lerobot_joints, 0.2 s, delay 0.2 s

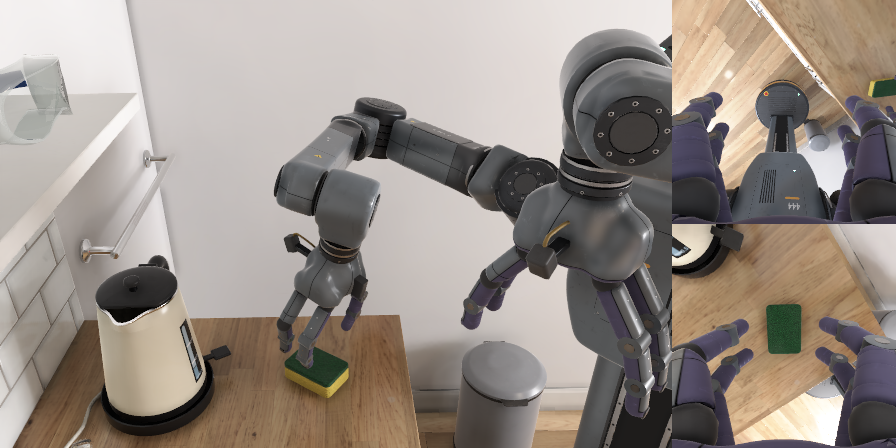R joints 45 97 -32 125 -92 103 20, 425 -398 1011, 5 -24 -97, -99 -16 -1, 88, tips 22 -53 176, 22 54 176, -22 54 176, -22 -54 176. L joints 139 29 -106 92 -47 98 -29, 452 -8 1239, 0 0 -100, 0 -100 0, 151, tips 22 88 176, 22 -88 176, -22 -88 176, -22 88 176. Torso joints 572. Camera 935 163 1647, -61 -62 -50, -70 71 -2
{"right_j1.pos": 44.7, "right_j2.pos": 96.6, "right_j3.pos": -31.7, "right_j4.pos": 125.0, "right_j5.pos": -92.0, "right_j6.pos": 102.8, "right_j7.pos": 20.0, "right_grip.pos": 58, "right_thumb_x.pos": 21.9, "right_thumb_y.pos": -53.5, "right_thumb_z.pos": 175.9, "right_index_x.pos": 22.1, "right_index_y.pos": 54.0, "right_index_z.pos": 175.9, "right_middle_x.pos": -22.1, "right_middle_y.pos": 53.8, "right_middle_z.pos": 176.0, "right_ring_x.pos": -22.1, "right_ring_y.pos": -53.9, "right_ring_z.pos": 175.8, "left_j1.pos": 139.1, "left_j2.pos": 28.8, "left_j3.pos": -105.6, "left_j4.pos": 92.4, "left_j5.pos": -47.4, "left_j6.pos": 98.4, "left_j7.pos": -29.1, "left_grip.pos": 100, "left_thumb_x.pos": 22.1, "left_thumb_y.pos": 87.6, "left_thumb_z.pos": 175.9, "left_index_x.pos": 22.1, "left_index_y.pos": -87.6, "left_index_z.pos": 175.9, "left_middle_x.pos": -22.1, "left_middle_y.pos": -87.6, "left_middle_z.pos": 175.9, "left_ring_x.pos": -22.1, "left_ring_y.pos": 87.7, "left_ring_z.pos": 175.9, "t1.pos": 571.9}

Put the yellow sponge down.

{"right_j1.pos": 46.3, "right_j2.pos": 94.0, "right_j3.pos": -28.1, "right_j4.pos": 123.3, "right_j5.pos": -91.1, "right_j6.pos": 108.6, "right_j7.pos": 19.3, "right_grip.pos": 58, "right_thumb_x.pos": 21.9, "right_thumb_y.pos": -53.4, "right_thumb_z.pos": 176.0, "right_index_x.pos": 22.1, "right_index_y.pos": 54.3, "right_index_z.pos": 175.6, "right_middle_x.pos": -22.1, "right_middle_y.pos": 54.0, "right_middle_z.pos": 176.5, "right_ring_x.pos": -22.1, "right_ring_y.pos": -54.1, "right_ring_z.pos": 176.3, "left_j1.pos": 139.1, "left_j2.pos": 28.8, "left_j3.pos": -105.6, "left_j4.pos": 92.4, "left_j5.pos": -47.4, "left_j6.pos": 98.4, "left_j7.pos": -29.1, "left_grip.pos": 100, "left_thumb_x.pos": 22.1, "left_thumb_y.pos": 87.6, "left_thumb_z.pos": 175.9, "left_index_x.pos": 22.1, "left_index_y.pos": -87.6, "left_index_z.pos": 175.9, "left_middle_x.pos": -22.1, "left_middle_y.pos": -87.6, "left_middle_z.pos": 175.9, "left_ring_x.pos": -22.1, "left_ring_y.pos": 87.7, "left_ring_z.pos": 175.9, "t1.pos": 571.9}
